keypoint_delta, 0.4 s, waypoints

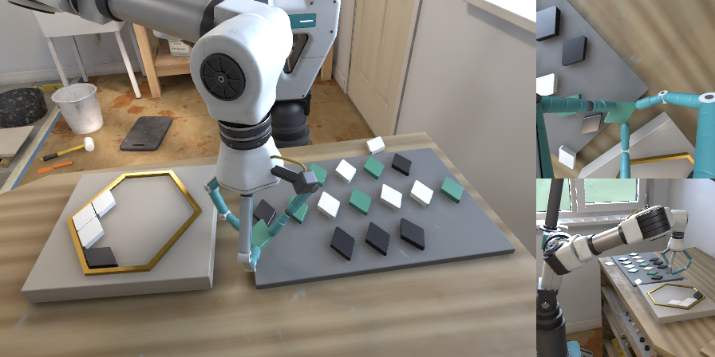R -35 436 364, 1 100 0, -92 1 -40, 36, tips 0 -23 165, 22 12 166, -22 12 166. Base. Camera 458, -3 63 77, 100 5 0

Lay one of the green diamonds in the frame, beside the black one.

R351485507488500475509500527t500506497i490494495m510494495 B500500500
